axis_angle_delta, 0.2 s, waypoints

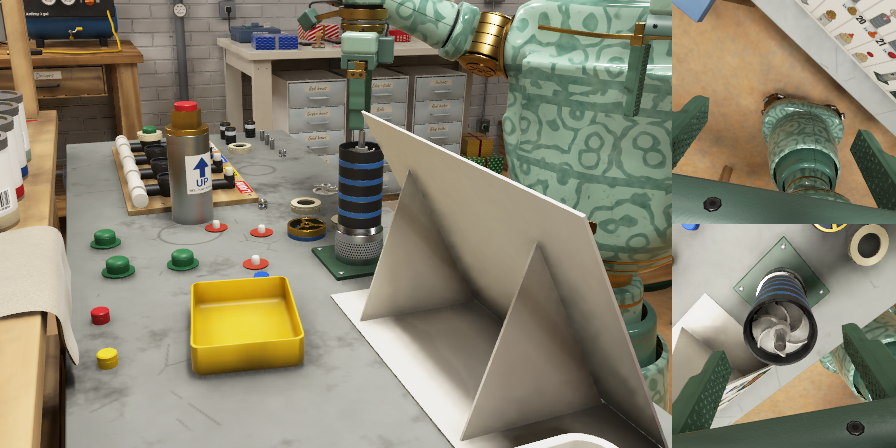R 506 -228 237, 0 0 -100, -85 -53 0, 86. L 526 220 305, 0 0 -100, 0 -100 0, 110. Base. Camera 1263 372 430, -71 -61 -36, -65 76 1

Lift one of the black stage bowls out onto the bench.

right position: 0.2 0.5 -3.1; rotation: 0.73 -0.69 -0.05 0.4
left position: 0.0 0.0 0.0
base: 0.0 0.0 0.0
